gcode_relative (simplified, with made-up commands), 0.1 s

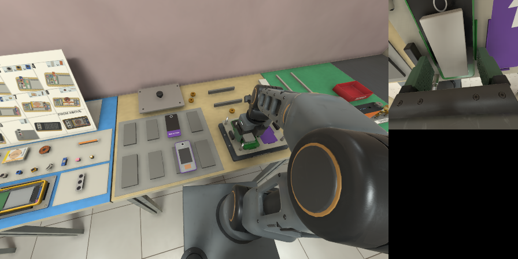R 324 -71 60, -1 0 -100, 17 -99 0, 74. Base. Head -4 54. Camera 12 161 548, 58 -4 -81, -7 -100 0

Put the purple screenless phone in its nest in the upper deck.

G91 G1 X0.0 Y0.0 Z6.0
